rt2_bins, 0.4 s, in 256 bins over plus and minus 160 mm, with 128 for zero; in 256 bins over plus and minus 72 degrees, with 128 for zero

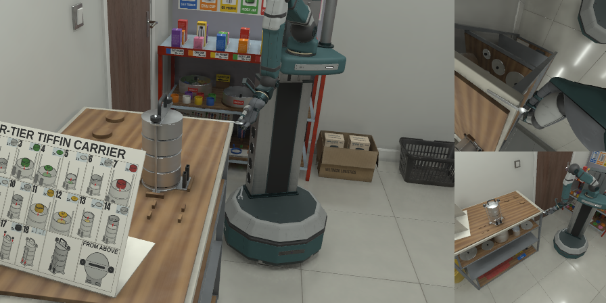R 408 -366 902, 76 -65 0, -8 -9 -99, 0, tips 15 38 124, 20 53 125, 4 52 125. Base. Camera 2043 -869 1620, -86 24 -45, 24 97 6

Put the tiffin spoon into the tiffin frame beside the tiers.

0 128 128 138 128 128 128 255 128 128 128 128 128 128 128 128 128 128 128 128
